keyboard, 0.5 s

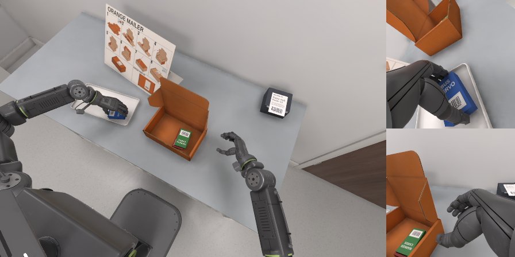R 125 679 228, -70 64 33, 36 -9 93, 44, tips 13 11 104, 18 67 106, 3 68 105, -10 68 102, -24 70 92. L -354 823 421, 0 100 0, -100 0 7, 73, tips 13 2 105, 17 -84 105, 3 -83 105, -11 -83 102, -23 -80 90. Base. Camera 851, 2 92 39, 100 -2 0

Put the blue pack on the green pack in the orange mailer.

L> d61 r102 s55 e2 x15 thumb -1 1 1
